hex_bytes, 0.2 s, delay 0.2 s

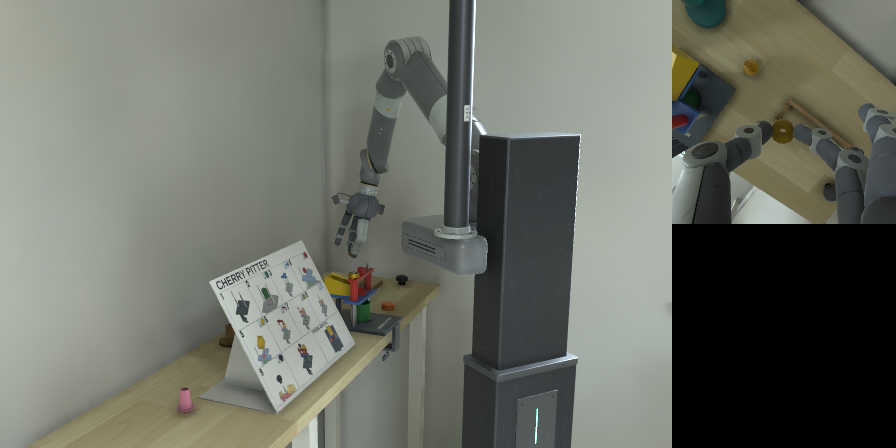R 51 488 2078, -24 97 -4, -18 -1 98, 23, tips 0 -26 176, 30 94 176, 0 21 177, -30 95 176. Base. Camera 654, 0 19 98, 100 0 0

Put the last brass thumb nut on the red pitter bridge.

8A764D7858EB7FD49DF23800800800800800800800800800800800800800800800
